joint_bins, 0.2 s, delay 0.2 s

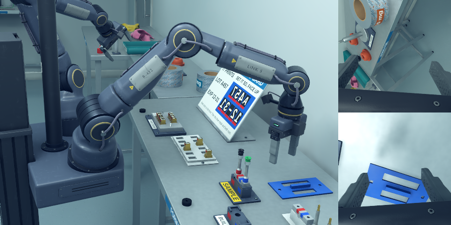R joints 4 41 -42 61 10 75 40, 521 -481 77, -1 1 -100, 97 24 0, 80. L joints 40 -27 17 127 -33 29 100, 348 408 209, 58 41 -71, -74 -11 -66, 110. Torso joints 479. Base. Camera -262 -1289 602, 42 83 -36, 90 -44 4

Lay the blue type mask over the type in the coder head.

144 141 128 104 137 136 148 185 128 128 128 128 128 128 128 255 128 128 128 128
